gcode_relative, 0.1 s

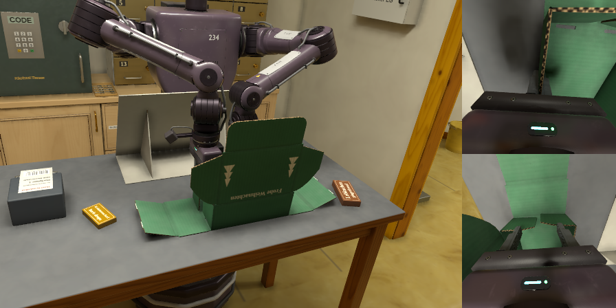R 493 -117 92, 1 0 -100, -100 2 -1, 73. L 420 22 18, 1 -1 -100, 100 -2 1, 3. Base. Camera 1251 -422 593, -80 40 -44, 41 91 8

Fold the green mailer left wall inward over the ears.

T1 G91 G1 X0.2 Y0.6 Z-0.4 A0.0 B0.0 C0.0 S74.0
T2 G91 G1 X0.3 Y0.2 Z-0.2 A0.0 B0.0 C0.0 S0.1
